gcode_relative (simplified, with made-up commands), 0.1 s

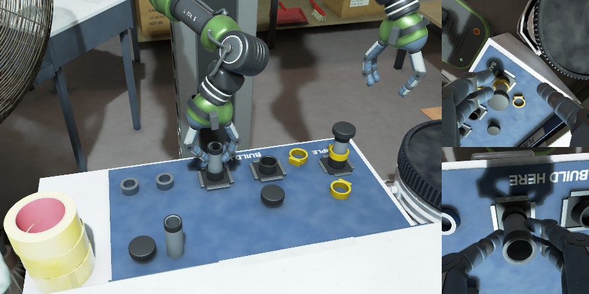R 421 -111 75, -1 7 -100, -2 100 7, 21, tips 0 -19 143, 12 19 146, -12 19 146. L 416 264 199, 0 -1 -100, 86 52 0, 52, tips 0 35 146, 12 -34 147, -12 -34 147. Base. Camera 1112 -255 663, -76 17 -63, 22 98 0

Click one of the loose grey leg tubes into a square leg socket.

T1 G91 G1 X0.3 Y0.1 Z-1.0 A0.4 B-0.6 C0.0 S5.8
T1 M100 (thumb) 0.0 -7.9 5.1
T1 M100 (index) 0.0 6.3 4.4
T1 M100 (middle) 0.0 6.3 4.3
T2 G91 G1 X0.0 Y0.0 Z0.0 A0.0 B0.0 C0.0 S51.8
